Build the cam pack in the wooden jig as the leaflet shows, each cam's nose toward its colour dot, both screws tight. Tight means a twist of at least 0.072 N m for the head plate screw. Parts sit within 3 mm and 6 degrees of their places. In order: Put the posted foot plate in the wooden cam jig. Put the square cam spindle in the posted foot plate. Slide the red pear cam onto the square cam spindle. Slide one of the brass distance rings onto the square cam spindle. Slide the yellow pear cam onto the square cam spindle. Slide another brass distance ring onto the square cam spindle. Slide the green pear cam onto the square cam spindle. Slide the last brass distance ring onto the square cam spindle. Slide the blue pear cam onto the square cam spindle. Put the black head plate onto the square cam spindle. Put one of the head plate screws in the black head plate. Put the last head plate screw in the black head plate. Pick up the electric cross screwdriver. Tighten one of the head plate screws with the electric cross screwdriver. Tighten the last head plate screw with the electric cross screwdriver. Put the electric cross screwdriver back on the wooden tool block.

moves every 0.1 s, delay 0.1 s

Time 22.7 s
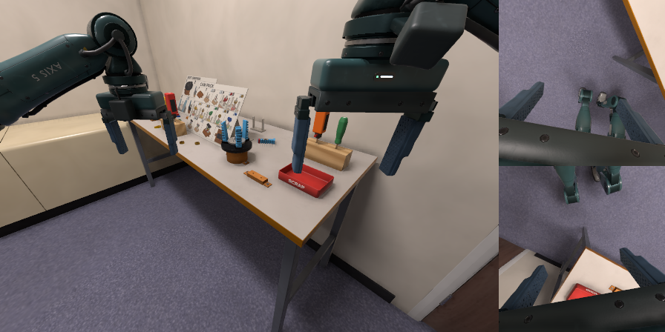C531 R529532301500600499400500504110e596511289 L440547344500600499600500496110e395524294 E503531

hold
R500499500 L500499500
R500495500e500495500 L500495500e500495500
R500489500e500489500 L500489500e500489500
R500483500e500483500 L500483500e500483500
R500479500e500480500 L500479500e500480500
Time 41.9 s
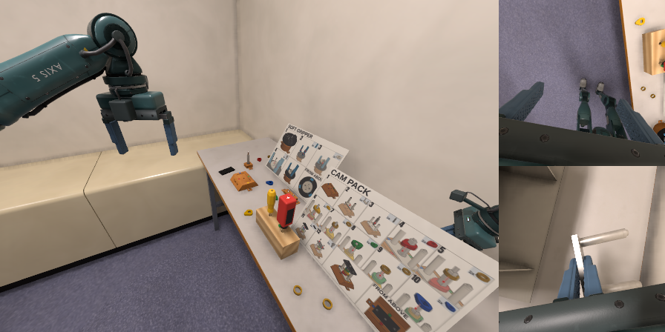C531 R633613343469588536559489580008e630544253 L440547344500600499600500495110e395524294 E503531

R470445514507483496500e500483497
R469444514508482496500
R469445514507482497500
R469445514507482496500
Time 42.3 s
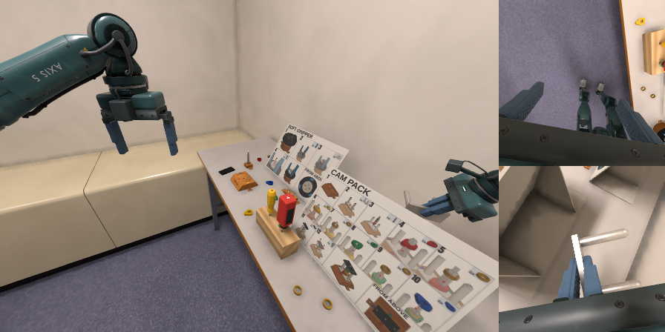C531 R621589348465586537536477590008e630538253 L440547344500600499600500495110e395524294 E503531

R469447513507483496500
R467452510508483497500
R464459506508483498500
R457476496508482498500
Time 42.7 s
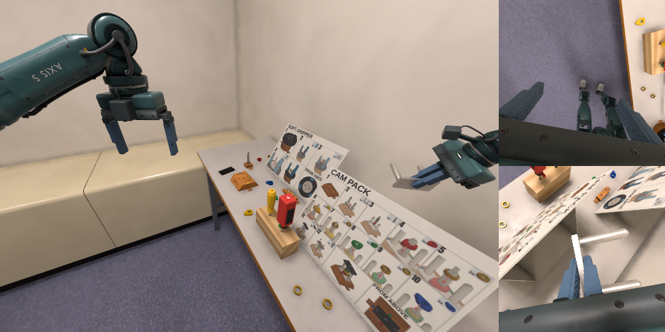C531 R607570352460584536512465593008e628533257 L440547344500600499600500495110e395524294 E503531

R451492486508482499500e503498491
R447505478508483501500
R444510475508483502500
R445513474508483501500
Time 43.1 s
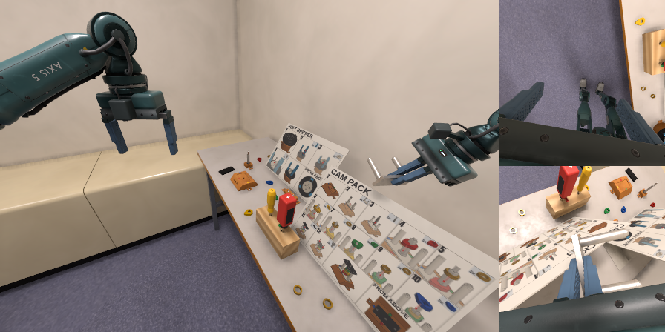C531 R585569344451580535489455588008e630534252 L440546344500600499600500495110e395524294 E503531

R450513476507484501500
R461509482505488501500
R475506488503492501500
R488503494502496501500
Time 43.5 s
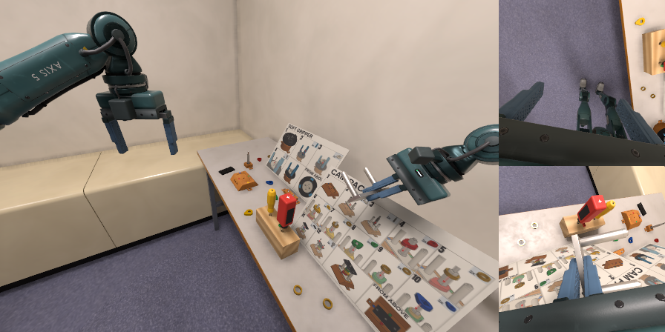C531 R569573337445577532474448581008e631536250 L440547344500600499600500495110e395524294 E503531

hold
hold
hold
hold
B501502499
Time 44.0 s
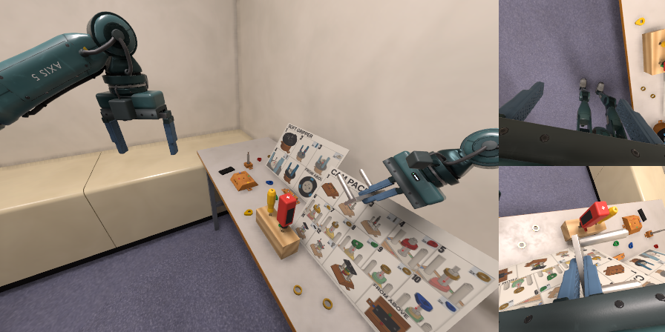C531 R568574336444577531473447581008e631536250 L440547344500600499600500495110e395524294 E503531

B502504497
B503506495
B504508493
B505510492
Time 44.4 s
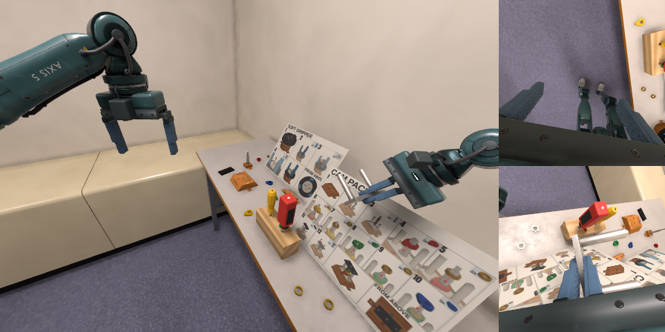C531 R568574336444577531473447581008e631536250 L440547344500600499600500495110e395524294 E503531

B505511491
B506513489
B507515487
B509517486
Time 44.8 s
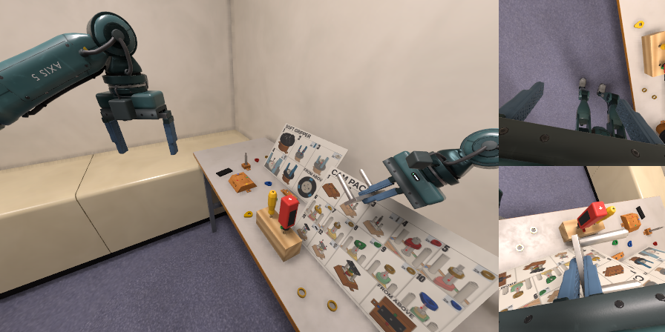C531 R568574336444577531473447581008e631536250 L440546344500600499600500495110e395524294 E503531

B510519485
B510521483
B511523481
B512524480
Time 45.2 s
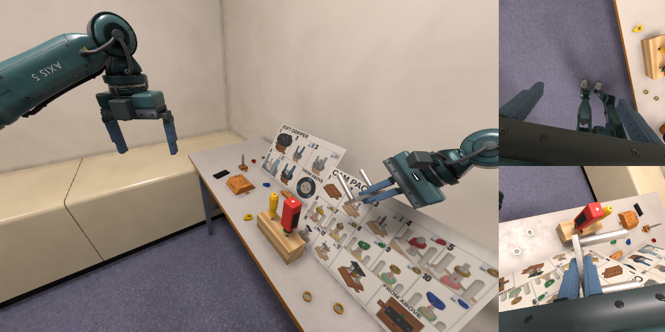C531 R568574336444577531473447581008e631536250 L440547344500600499600500495110e395524294 E503531

B513526479
B514527478
B514529477
B515530475
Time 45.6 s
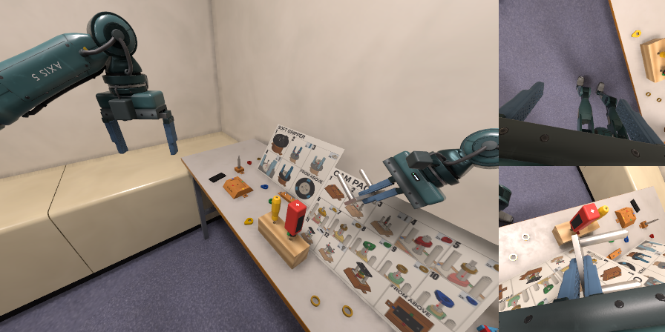C531 R568574336444577531473447581008e631536250 L440547344500600499600500495110e395524294 E503531

B516532474
B517533473
B517534472
B518535471
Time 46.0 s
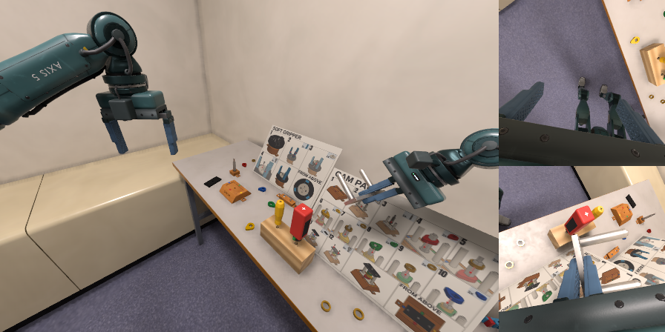C531 R568574336444577531473447581008e631536250 L440547344500600499600500495110e395524294 E503531

B519536470
B519537469
B519538468
B520539468
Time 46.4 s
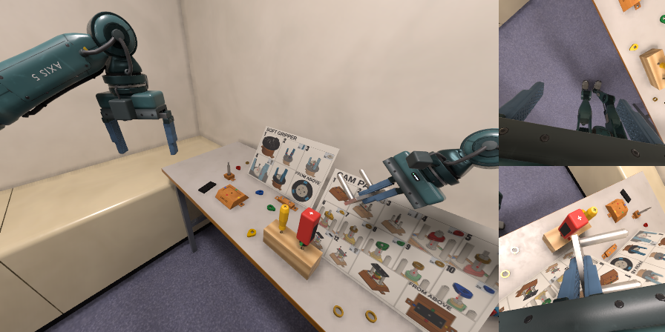C531 R568574336444577531473447581008e631536250 L440547344500600499600500495110e395524294 E503531

B520539468
B521540467
B521541466
B521541466
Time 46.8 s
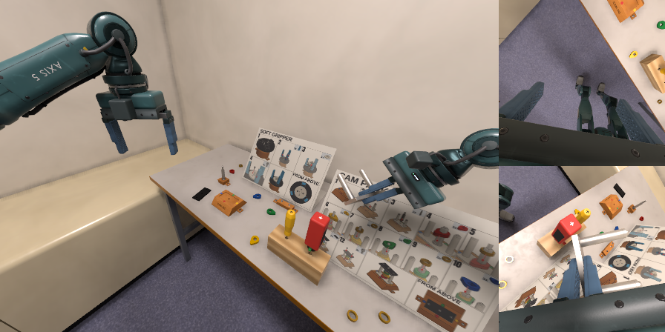C531 R568574336444577531473447581008e631536250 L440547344500600499600500495110e395524294 E503531

B521541466
B522542465
B522542465
B522543465
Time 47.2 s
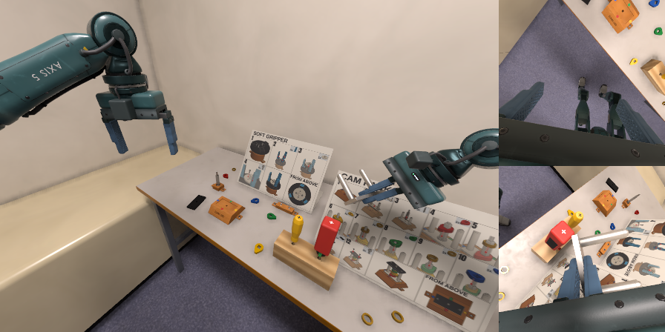C531 R568574336444577531473447581008e631536250 L440547344500600499600500495110e395524294 E503531

B522542465
B522542465
B521542465
B521542466
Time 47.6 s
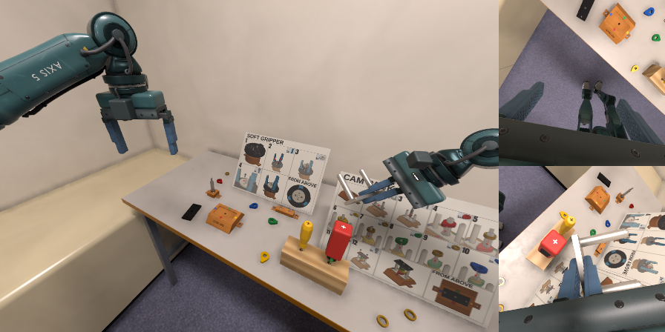C531 R568574336444577531473447581008e631536250 L440547344500600499600500495110e395524294 E503531

B521541466
B521540467
B521540466
B521540467
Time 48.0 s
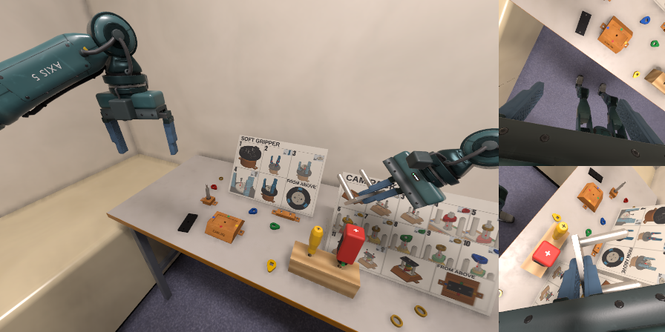C531 R568574336444577531473447581008e631536250 L440547344500600499600500495110e395524294 E503531

B520540468
B520539468
B519537469
B518536470
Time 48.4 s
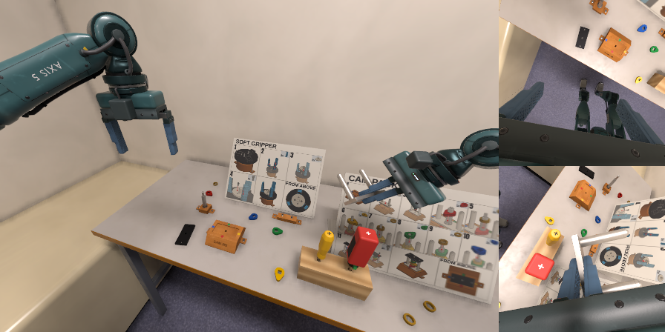C531 R568574336444577531473447581008e631536250 L440547344500600499600500495110e395524294 E503531

B518535471
B518534471
B517533473
R500500500 B516532474
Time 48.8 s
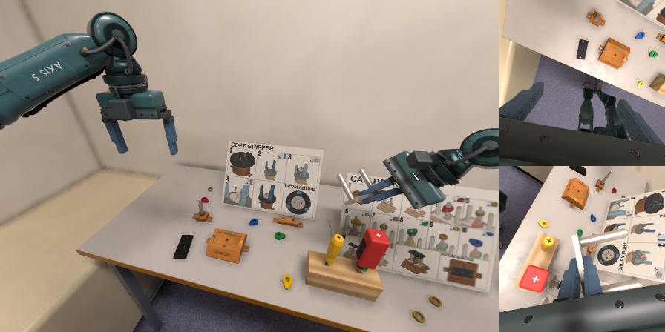C531 R568574336444577531473447581008e631536250 L440547344500600499600500495110e395524294 E503531

B515531475
B514529476
B514528477
B513526479
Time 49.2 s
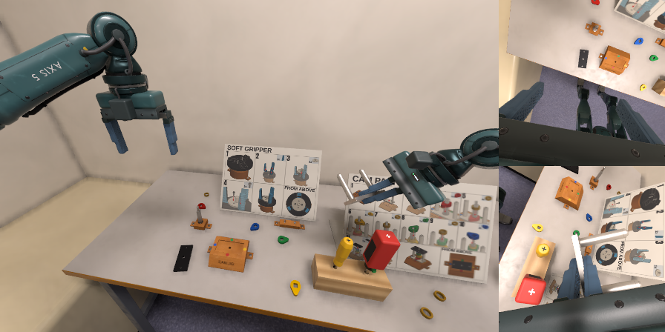C531 R568574336444577531473447581008e631536250 L440547344500600499600500495110e395524294 E503531

B512524480
B511522481
B511521483
B510520484
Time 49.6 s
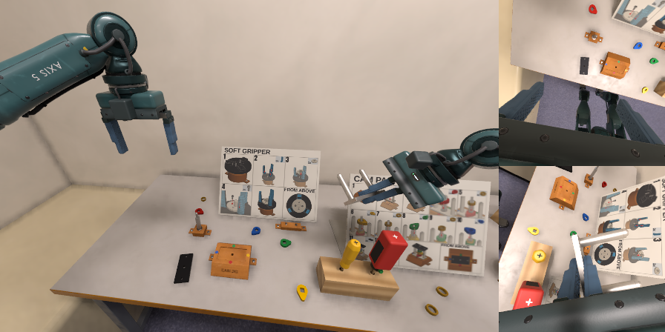C531 R568574336444577531473447581008e631536250 L440546344500600499600500495110e395524294 E503531

B509518486
B507516487
B506514489
B506512490
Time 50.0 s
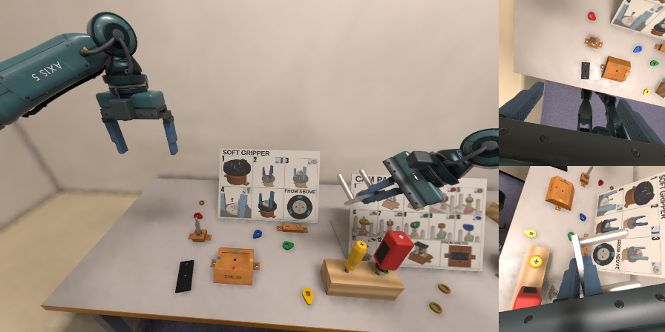C531 R568574336444577531473447581008e631536250 L440547344500600499600500495110e395524294 E503531

B505510492
B504508493
B503506495
B502504496
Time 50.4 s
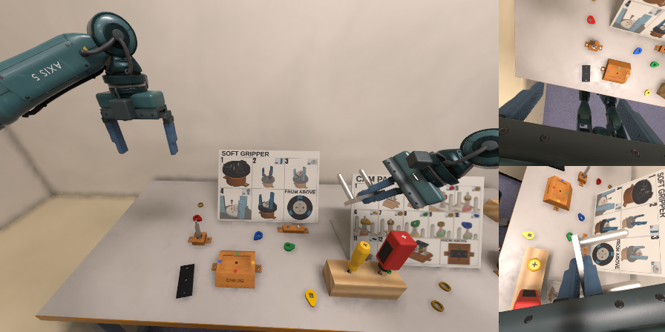C531 R568574336444577531473447581008e631536250 L440547344500600499600500495110e395524294 E503531

hold
hold
hold
R492502499501497501500 L504503500500501498460
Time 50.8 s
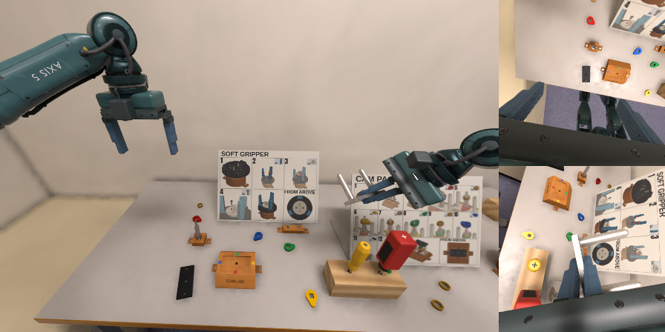C531 R568574336444577531473447581008e631536250 L440547344500600499600500495110e395524294 E503531

R482505499502494502500 L509508501499502496460e499500499
R467510499504489503500 L517514501499503493460e499498499
R455514499506485505500 L524519502499504491460e499497498
R446517498507482506500 L528523502498505489460
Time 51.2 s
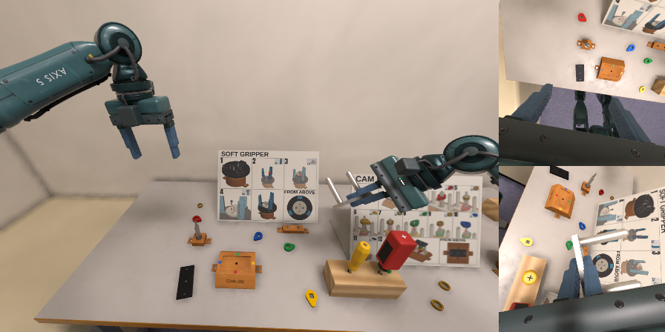C531 R553579335435571525463441571008e629537256 L448553344511599497599489491072e395523294 E503531

R442518498507481507500 L529524502498505488460
R440518497507480507500 L530524502498505487468
R441519497507480507500 L531524502498506487500
R442519497507481507500e476516538 L531524501498506488500
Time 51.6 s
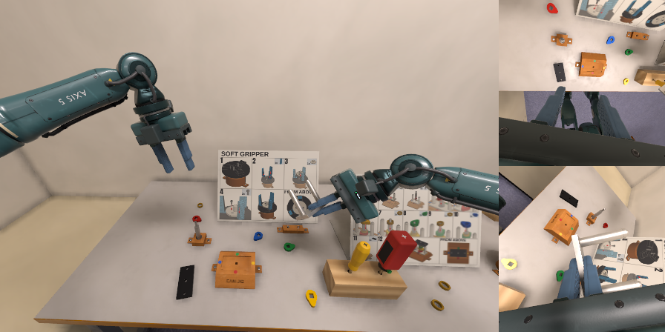C531 R531585334424564513452432555008e623542270 L459562345526596493595474485041e396529296 E503531

R442519497507481507500e472516539 L530524501498505488500
R442519497508480506500e469520537 L529524502498505487500
R442519496508480506500 L529524502498505487500
R446517496507482507500 L529522502499505488500
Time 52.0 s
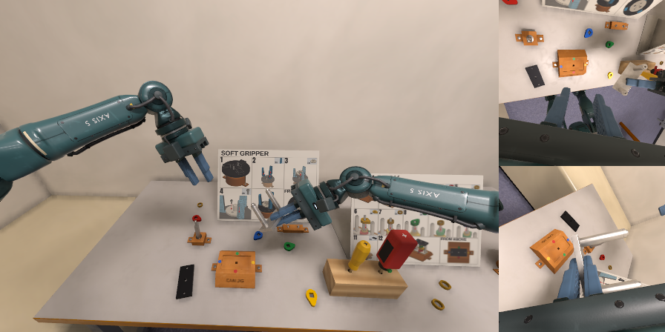C531 R507593332417556496446422533008e610550286 L472572345542590488588457479036e398537299 E503531

R451517496506484506500 L527521500499505489500
R463512498505487505500 L520515500499504492500
R475508499503491503500 L512510501499502495500
R489504499 L506504501
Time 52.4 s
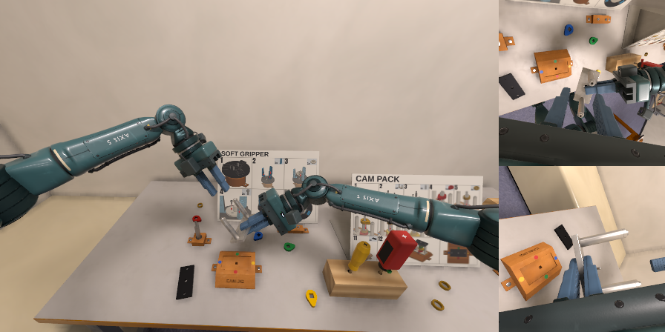C531 R491599331415550484447417517008e597559294 L480578346551584484581446475036e401543301 E503531

L503501499500500499500
hold
hold
L502504500500501499500
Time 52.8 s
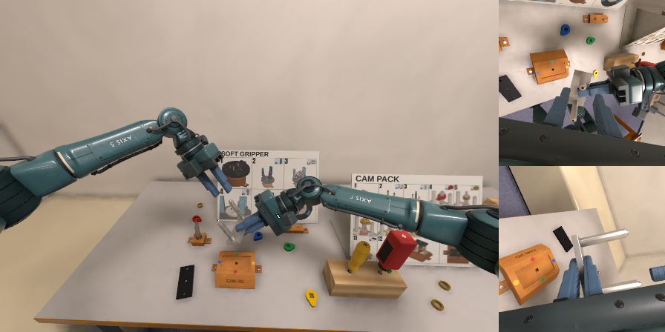C531 R490599331415550483447417517008e596559294 L481579346552584484580446475036e401544301 E503531

L505508499
L510514498501502499500
L513518497
L514521496
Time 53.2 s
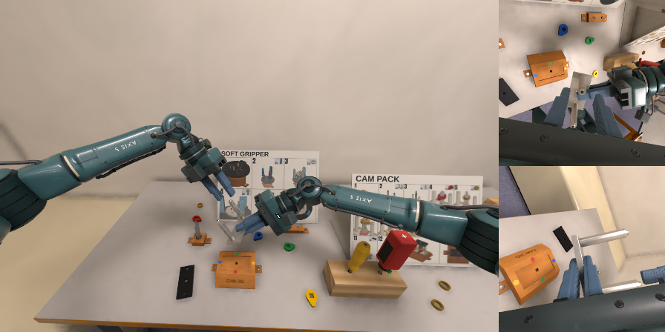C531 R490599331415550483447417517008e596559294 L485584345553583483579445473036e402547302 E503531

L513520496
L511517497
L508513498
L505508498
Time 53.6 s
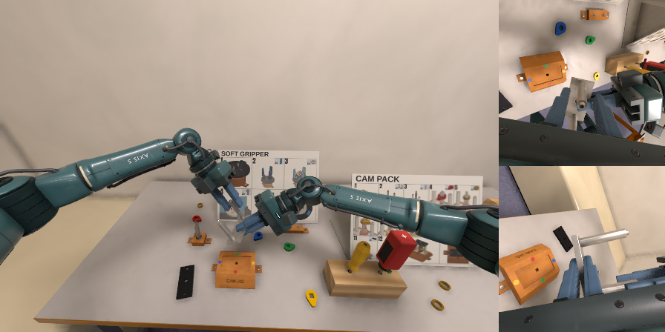C531 R490599331415550483447417517008e596559294 L489591344553583483579445473036e405550303 E503531

L503505498
hold
hold
L500500500500500500471
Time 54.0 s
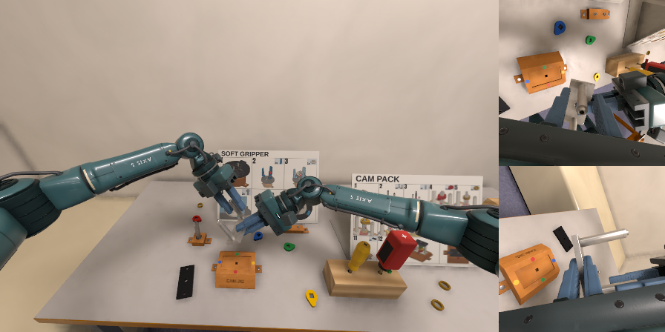C531 R490599331415550483447417517008e596559294 L490592343553583483579445473036e405551303 E503531

hold
hold
hold
hold
